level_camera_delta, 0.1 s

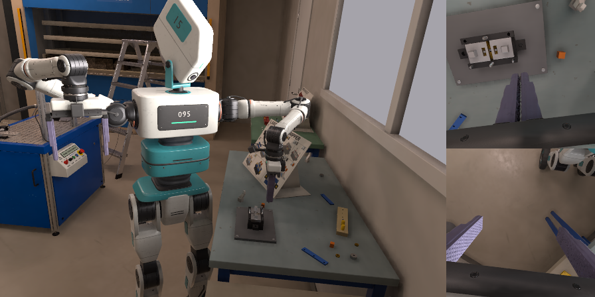R -409 354 887, 0 100 0, 90 0 43, 128. L 215 583 1089, 2 100 0, 8 0 100, 4. Base. Camera 678, 2 33 94, 100 -6 0

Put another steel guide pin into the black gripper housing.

R500500500 L441502497500500501496 B500500500
